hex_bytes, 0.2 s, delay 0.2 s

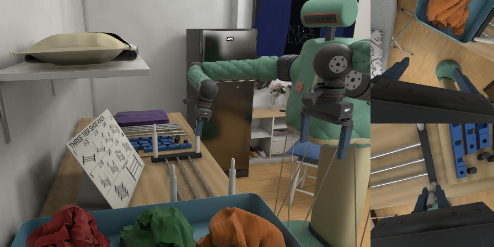R 52 460 1332, -23 97 -6, -23 0 97, 20. L 345 284 714, 0 100 0, -40 0 92, 110. Base. Camera 590, 0 30 95, 100 1 0

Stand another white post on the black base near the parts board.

8008008007F98027FE9D6800800800800800800000800800800
